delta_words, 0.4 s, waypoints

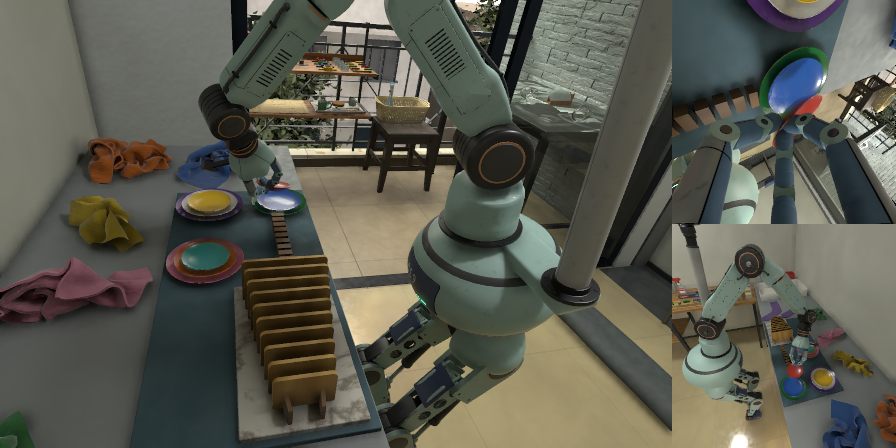R -120 438 845, 21 81 54, 28 -58 77, 0, tips 0 -11 146, 5 4 146, -5 3 145. Base. Camera 548, 5 53 85, 100 -9 0

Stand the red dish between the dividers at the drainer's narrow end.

R right 20 up 84 near 79 tipnear 18 ccw 7 tipleft 1 open 9t500516491i480488485m519488485 B500500500
